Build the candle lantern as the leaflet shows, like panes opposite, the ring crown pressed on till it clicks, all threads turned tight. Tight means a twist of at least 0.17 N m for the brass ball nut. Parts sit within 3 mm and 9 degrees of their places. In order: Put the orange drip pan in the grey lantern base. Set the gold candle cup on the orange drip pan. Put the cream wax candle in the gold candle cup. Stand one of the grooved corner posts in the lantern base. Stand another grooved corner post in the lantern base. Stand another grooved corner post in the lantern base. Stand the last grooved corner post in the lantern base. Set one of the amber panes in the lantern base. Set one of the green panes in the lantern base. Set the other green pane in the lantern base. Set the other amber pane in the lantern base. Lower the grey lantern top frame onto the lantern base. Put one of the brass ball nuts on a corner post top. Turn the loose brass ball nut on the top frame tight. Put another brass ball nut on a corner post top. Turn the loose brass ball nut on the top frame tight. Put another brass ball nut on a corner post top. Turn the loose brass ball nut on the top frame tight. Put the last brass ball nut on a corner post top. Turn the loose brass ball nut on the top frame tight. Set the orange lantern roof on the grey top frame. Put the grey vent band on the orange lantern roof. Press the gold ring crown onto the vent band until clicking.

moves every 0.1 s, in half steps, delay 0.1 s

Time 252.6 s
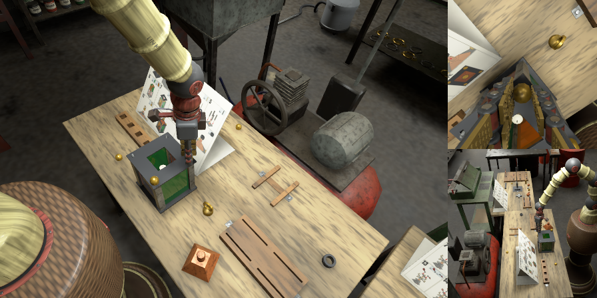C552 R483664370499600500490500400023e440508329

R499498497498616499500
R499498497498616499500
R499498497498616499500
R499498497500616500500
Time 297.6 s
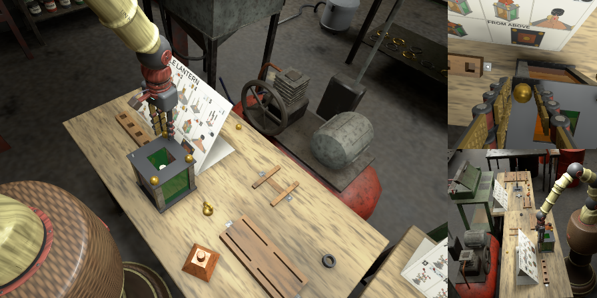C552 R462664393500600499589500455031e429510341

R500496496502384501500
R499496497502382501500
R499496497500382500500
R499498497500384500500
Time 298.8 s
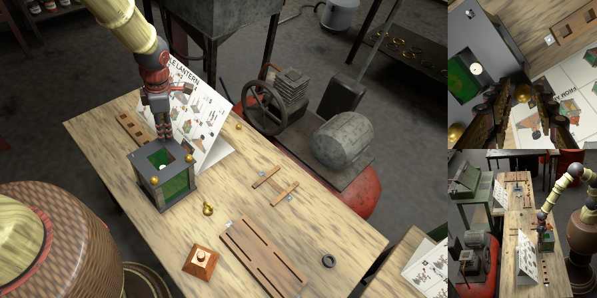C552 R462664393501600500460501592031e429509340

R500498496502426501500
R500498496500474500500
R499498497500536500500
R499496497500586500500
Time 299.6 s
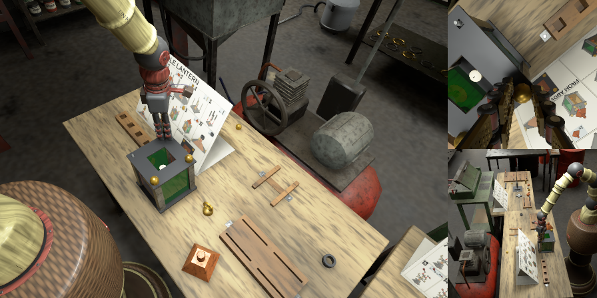C552 R462664393501600500516500599023e429509340

R500496496500618500500
R500496496498618499500
R500496496498618499500
R500496496500618500500
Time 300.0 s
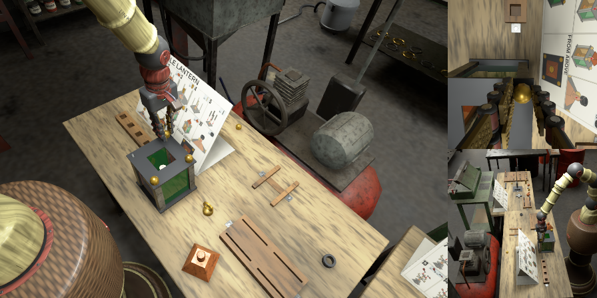C552 R462664393501600499583500556023e429510341

R500496496500618500500
R500496496500618500500
R499496497500616500500
R499496497500618500500
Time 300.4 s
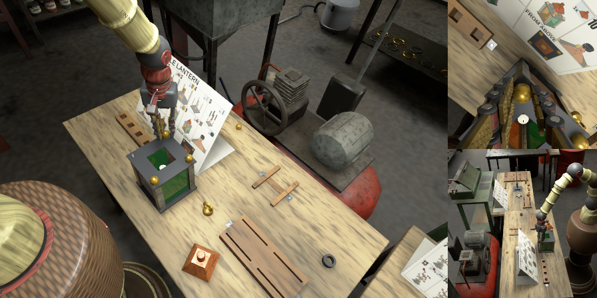C552 R463664393500600499597500477023e430510341

R499496497500618500500
R499496497500618500500
R499496497500618500500
R499496497500618500500
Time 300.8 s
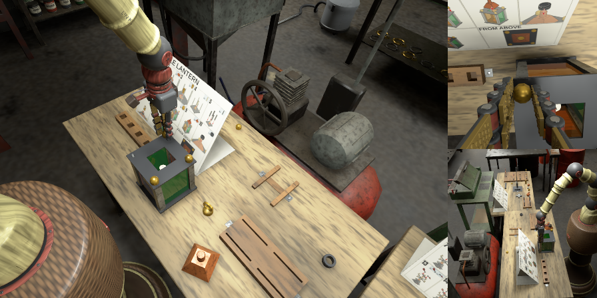C552 R463664393499600500549500413023e430510340

R499496497500618500500
R499496497498618499500
R499496497498618499500
R499496497500618500500
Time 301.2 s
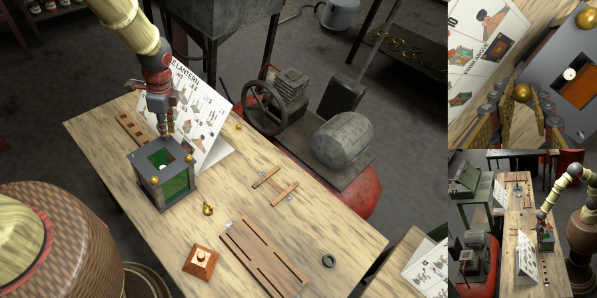C552 R463664393499600500469500405023e430510340

R499496497500616500500
R499496497500616500500
R499496497500618500500
R499496497500618500500
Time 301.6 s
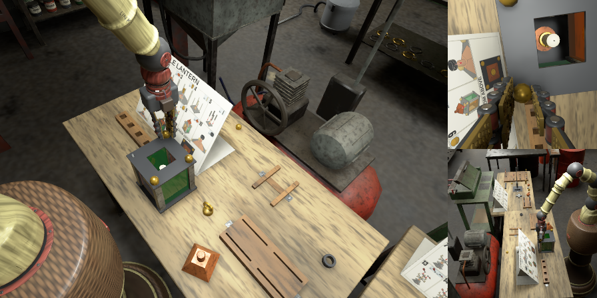C552 R462664393500600501409500458023e430509340

R499496497500618500500
R499496497500610500500
R501496498500572500500
R501496498500530500500
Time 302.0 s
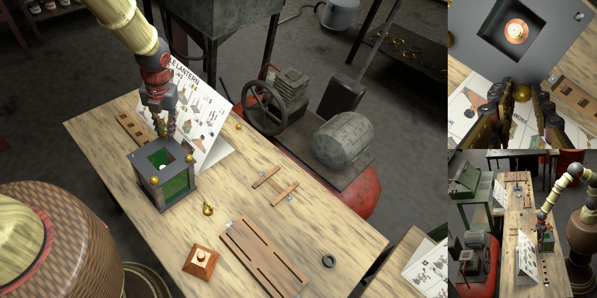C552 R462664393500600501404500527023e429509340

hold
hold
R501496498500496500510
R501496498500488500508
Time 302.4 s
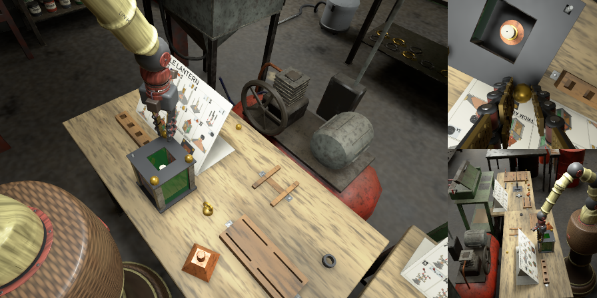C552 R462664393500600501404500529023e429509340

R499496497502450501500
R499496497502410501500
R499496497502388501500
R499498497500384500500
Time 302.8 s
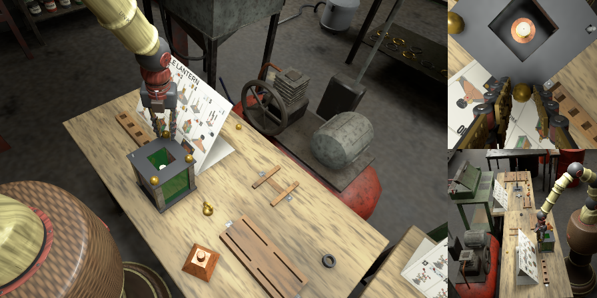C552 R462664393500600501403500477031e430509340

R502498496500384500500
R502498496502384501500
R502496496502384501500
R499496497502384501500
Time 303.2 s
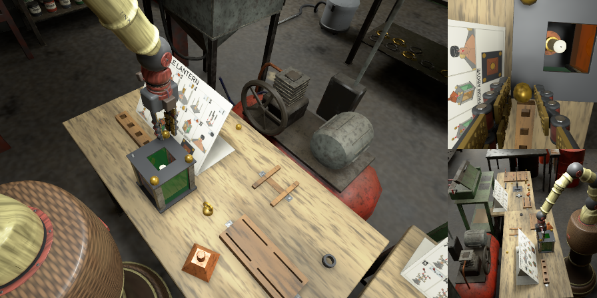C552 R462664393499600501449500414031e430510340

R499496497500382500500
R499498497500382500500
R500498496500384500500
R500498496502384501500
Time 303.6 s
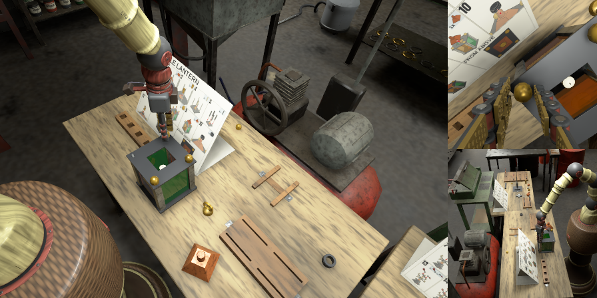C552 R462664393499600499529500404031e430510341

R500496496502384501500
R502496496500384500500
R501496498500384500500
R501498498500382500500
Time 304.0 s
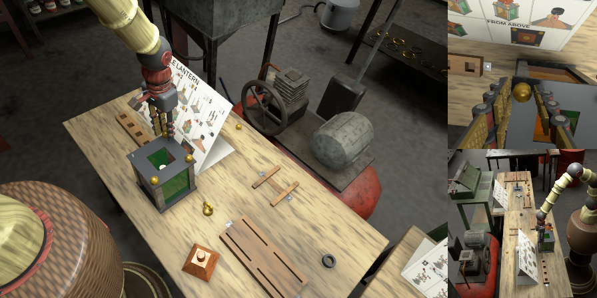C552 R463664393499600499589500455031e430510341

R499498497500384500500
R499496497500384500500
R499496497502384501500
R500496496502382501500
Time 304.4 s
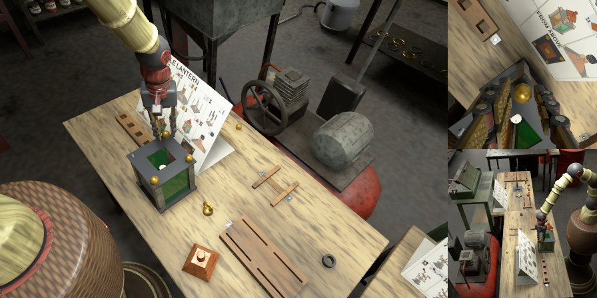C552 R462664393500600499594500534031e429510341

R500498496500384500500
R501496498500384500500
R501496498500384500500
R501496498502384501500
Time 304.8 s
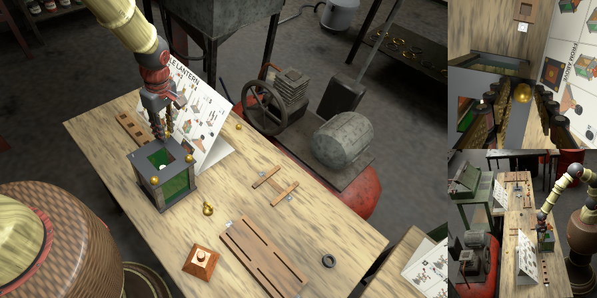C552 R462664393501600499539500592031e429510341

R499498497502384501500
R501496498502382501500
R502496496500382500500
R502496496500390500489
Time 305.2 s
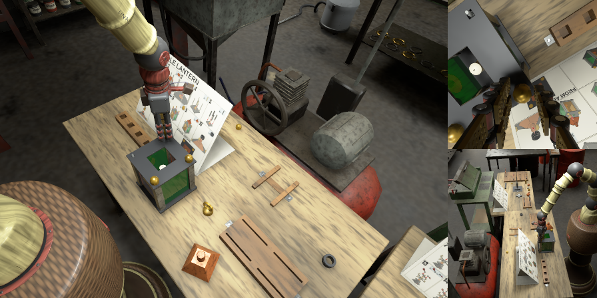C552 R463664393501600500460500591031e429509340

R499498497500426500500
R499498497502474501500
R499498497500536500500
R502496496500586500500
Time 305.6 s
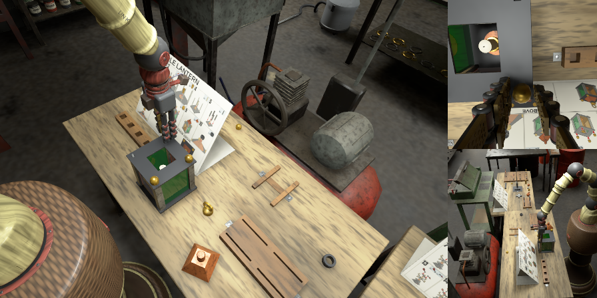C552 R462664393501600500440500580030e429509340

R501496498500612500500
R501496498500618500500
R500496496500618500500
R500496496498618499495
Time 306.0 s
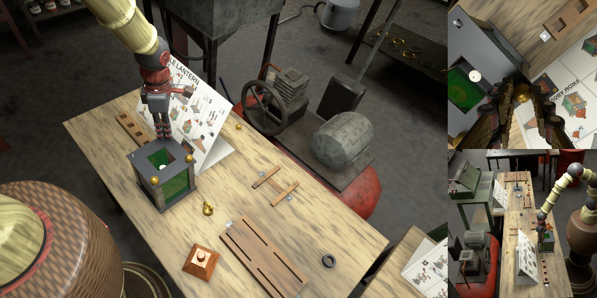C552 R462664393501600500516500599023e429510340

R500496496498618499500
R500496496498618499500
R500496496500618500500
R500496496500618500500
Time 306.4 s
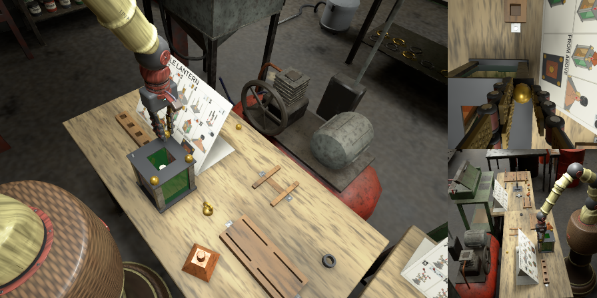C552 R463664393501600499583500556023e429510341

R499496497500618500500
R499496497500618500500
R499496497500618500500
R499496497500618500500
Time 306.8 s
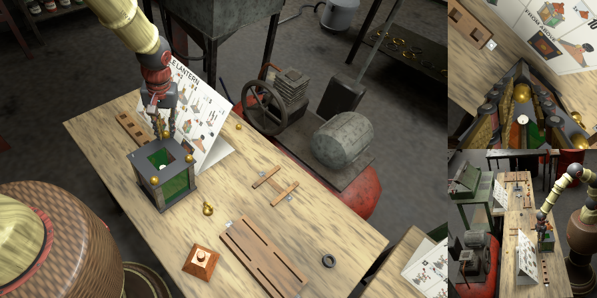C552 R463664393500600499597500477023e430510341

R499496497500618500500
R499496497500618500500
R499496497500618500500
R499496497500618500500
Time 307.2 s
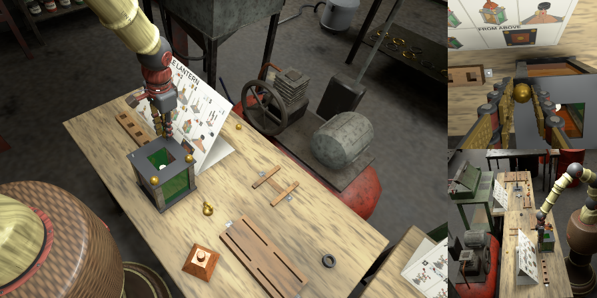C552 R463664393499600499549500413023e430510341

R498496499500618500500
R498496499500616500500
R498496499500616500500
R498496499500618500500
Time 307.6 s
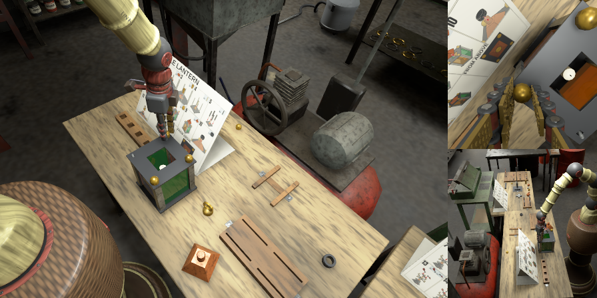C552 R463664393499600500470500405023e430510340

R498496499500618500500
R499496497500618500500
R501496498500618500500
R501496498500618500500
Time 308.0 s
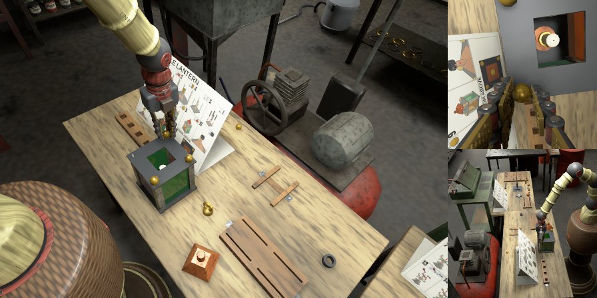C552 R462664393499600501409500458023e430509340

R501496498500618500500
R501496498501610498500
R501496498501572498500
R501496498500530500500
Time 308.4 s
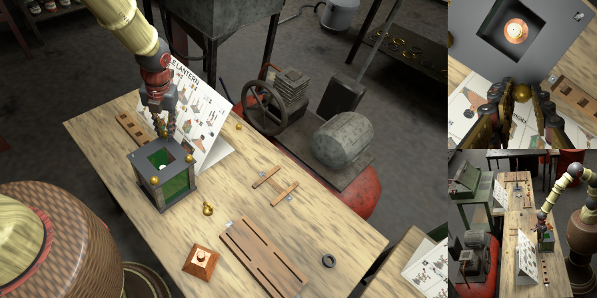C552 R462664393500600501404500527023e429509340

hold
hold
R501496498500496500510
R501496498500486500508
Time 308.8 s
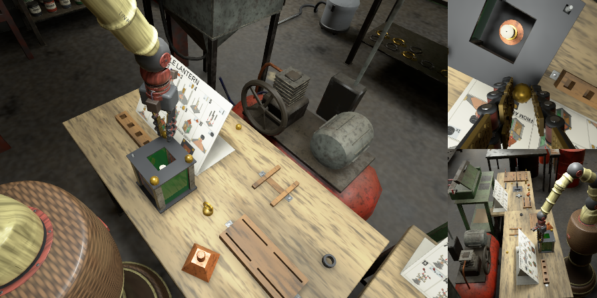C552 R462664393500600501404500529023e430509340

R501496498501450498500
R501496498501412498500
R500498496500388500500
R498498495501384503500
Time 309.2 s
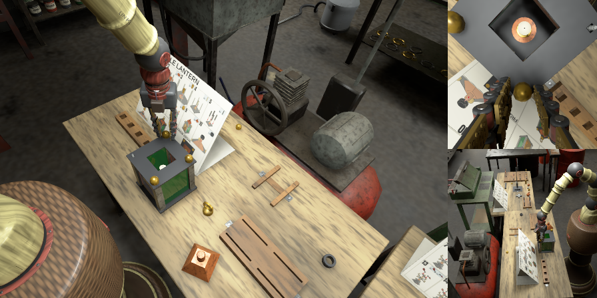C552 R463664393500600501403501478031e430509340

R500498496501384503500
R499496497502384501500
R499496497500384500500
R499496497500384500500
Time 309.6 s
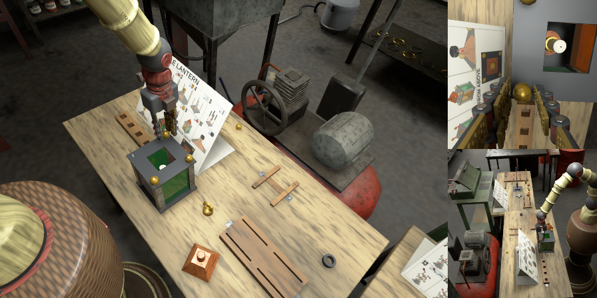C552 R462664393499600501449500414031e430510340

R501498498502382501500
R502498496502382501500
R500498496500384500500
R500496496500384500500
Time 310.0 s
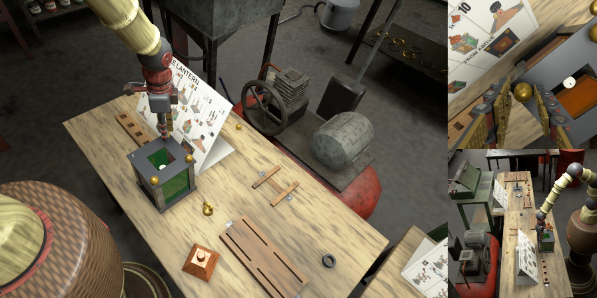C552 R462664393499600500528500404031e430510341

R499496497500384500500
R502496496502384501500
R500498496502384501500
R500498496500384500500
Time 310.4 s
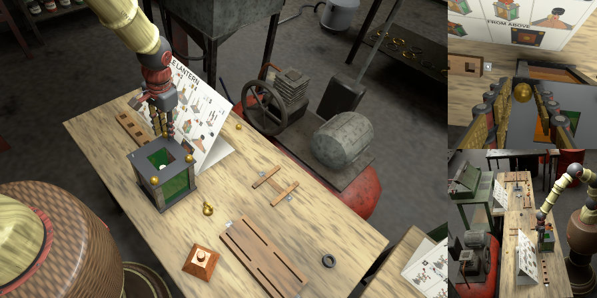C552 R462664393499600499589500455031e430510341

R499498497500384500500
R501496498500384500500
R501496498502384501500
R501496498502382501500
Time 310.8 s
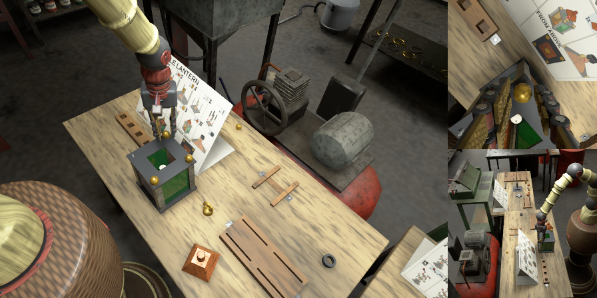C552 R462664393500600499594500534031e429510341

R500498496500384500500
R500498496500384500500
R499496497500384500500
R501496498502384501500
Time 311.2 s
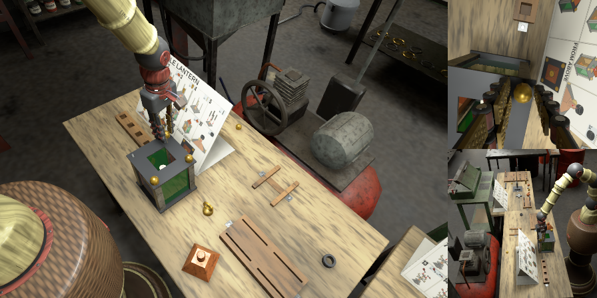C552 R462664393501600499540501592031e429510341

R501496498502384501500
R501498498502384501500
R501496498500382500500
R499496497500390500489
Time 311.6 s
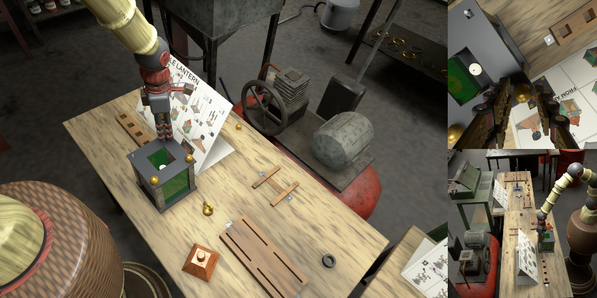C552 R463664393501600500461500592031e429510341

R499496497502426501500
R499498497502474501500
R502498496500536500500
R502496496500586500500
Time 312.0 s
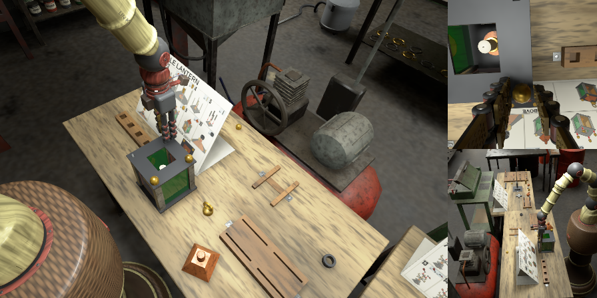C552 R462664393501600500441500581030e429510340

R501496498500612500500
R499496497500618500500
R499496497498618499500
R499496497498618499495
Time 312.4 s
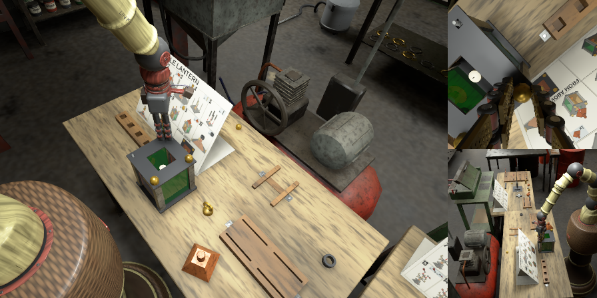C552 R463664393501600500517500599023e429510341

R499496497500616500500
R499496497500618500500
R499496497500618500500
R499496497500618500500
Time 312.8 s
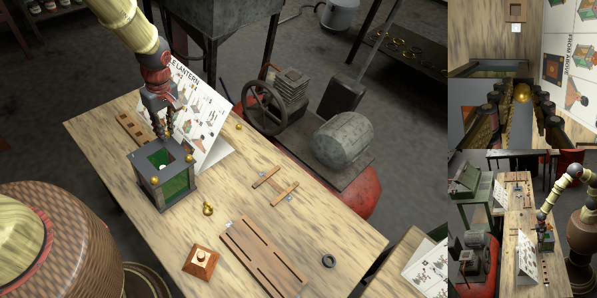C552 R463664393500600499583500555023e429510341

R499496497500618500500
R499496497500618500500
R499496497500618500500
R499496497501618498500
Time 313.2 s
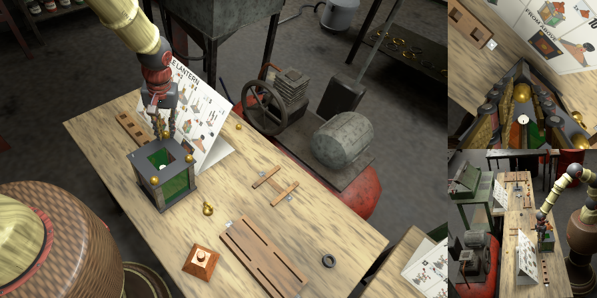C552 R463664393499600499597501476023e430510341

R499496497498618499500
R499496497498616499500
R499496497500616500500
R499496497501618498500
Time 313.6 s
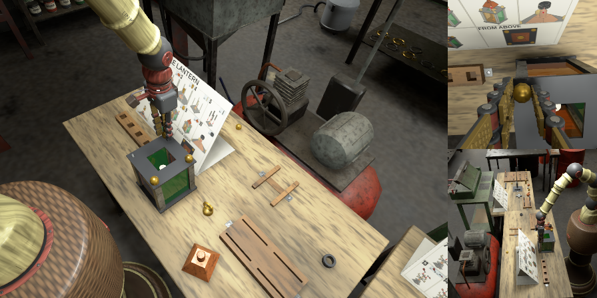C552 R463664393499600499549500413023e430510341

R499496497500618500500
R499496497500618500500
R499496497500618500500
R499496497500618500500
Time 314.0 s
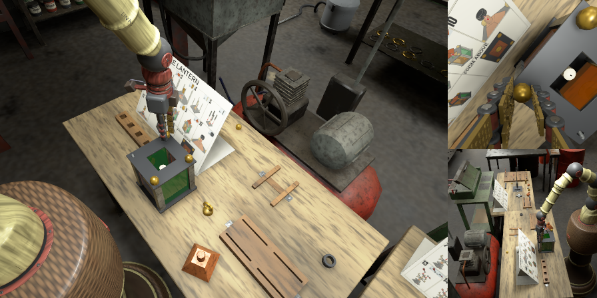C552 R462664393499600501469500405023e430510340

R499496497500618500500
R499496497500618500500
R501496498500618500500
R501496498500618500500
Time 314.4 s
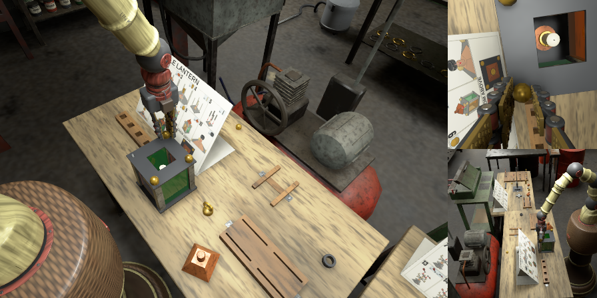C552 R462664393500600501409500458023e430509340

R501496498500618500500
R501496498500610500500
R499496497500572500500
hold
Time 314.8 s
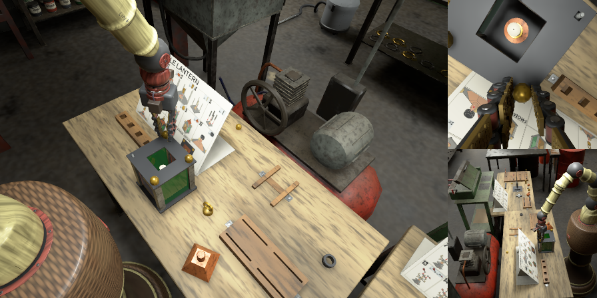C552 R462664393501600502404500527023e429509340

hold
R499496497500500500500
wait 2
R499496497500496500510
R499496497500488500508
R499496497500450500500
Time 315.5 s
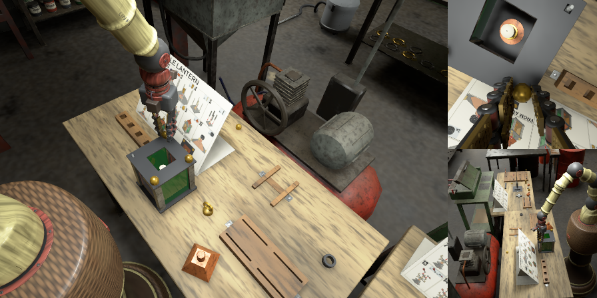C552 R462664393501600501404500528023e429509340

R499496497500412500500
R502498496500388500500
R502498496500384500500
R502498496499384502500
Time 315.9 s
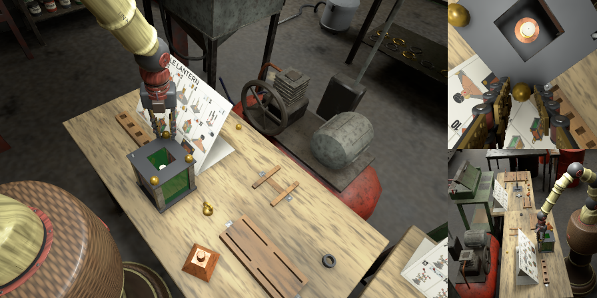C552 R462664393500600501405501468031e430509340

R499496497499384502500
R499496497502382501500
R499496497502382501500
R502498496502384501500
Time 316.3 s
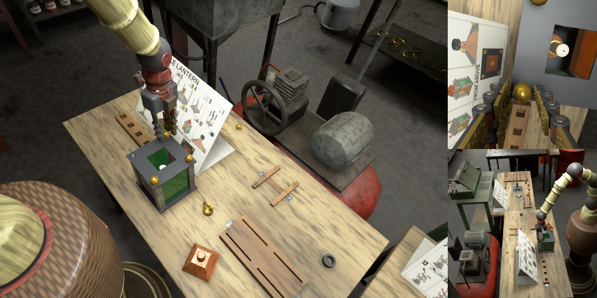C552 R462664393499600501459500409031e430510341

R502498496500384500500
R502498496500384500500
R499496497500384500500
R499496497502384501500
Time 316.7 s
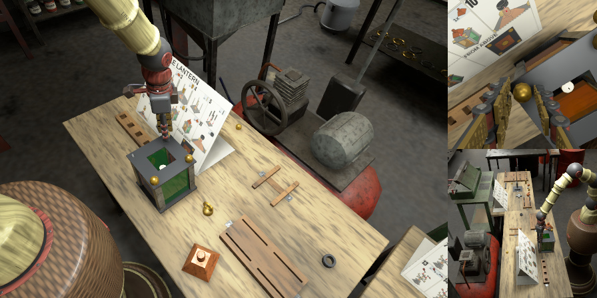C552 R462664393499600499538500407031e430510341

R499496497502384501500
R500498496500384500500
R502498496500382500500
R501498498500382500500
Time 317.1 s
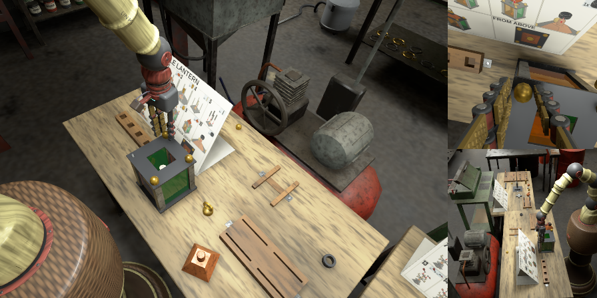C552 R462664393500600499593500464031e430510341

R501496498500384500500
R499496497500384500500
R500496496502384501500
R500496496502384501500
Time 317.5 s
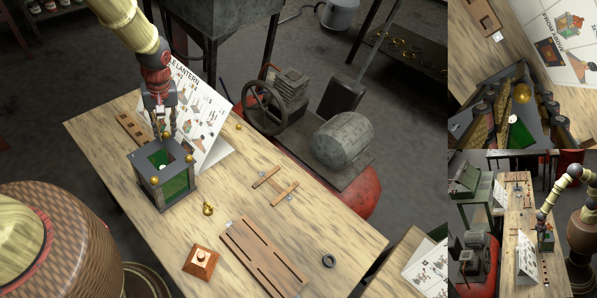C552 R462664393501600498590500544031e429510341

R502496496500384500500
R501498498500384500500
R500498500500384500500
R499498497502384501500
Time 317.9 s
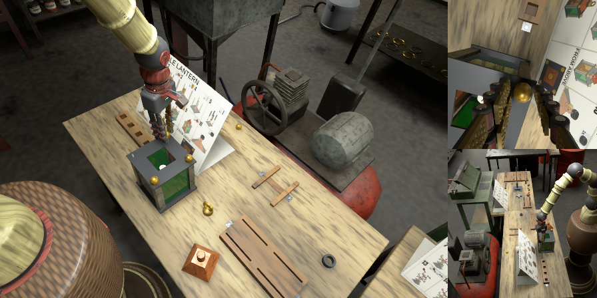C552 R462664393501600499530500595031e429510341

R499496497502384501500
R500496496502384501500
R502496496500390500483
R501496498500424500500
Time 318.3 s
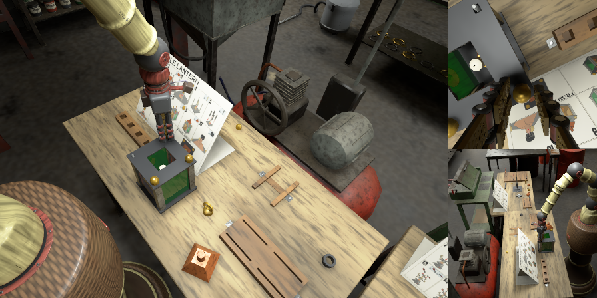C552 R462664393501600501452500587031e429509341

R499496497500472500500
R499498497500534500500
R500498496500582500500
R500498496500606500500
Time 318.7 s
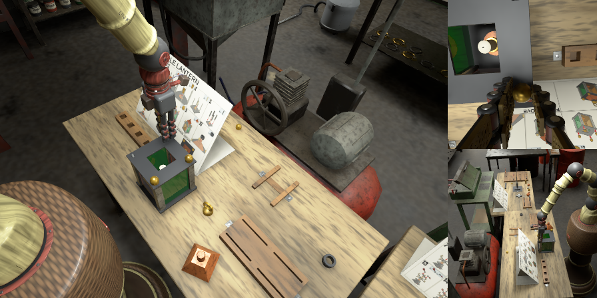C552 R462664393501600500446500584023e429510341

R500498496500610500500
R500498496500610500500
R499498497500610500500
R499498497500610500500
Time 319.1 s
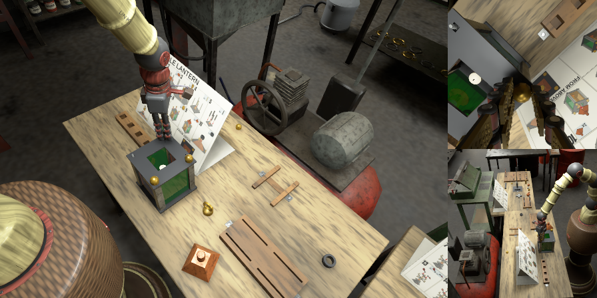C552 R463664393501600500520500598023e429510341

R499498497500612500500
R499498497498612499500
R499498497498610499500
R499498497500610500500
